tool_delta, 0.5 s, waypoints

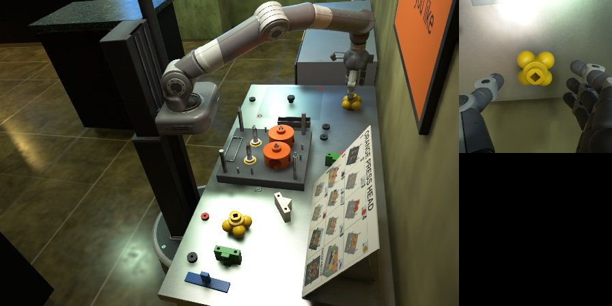R 433 762 1285, -1 100 0, 39 0 92, 103, tips 0 -64 176, 30 62 178, 0 62 178, -30 62 178. Base. Camera 863, -9 63 77, 99 14 0

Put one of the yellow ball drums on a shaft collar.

R497503506499499500499t500501500i500500500m500500500r500500500 B500500500
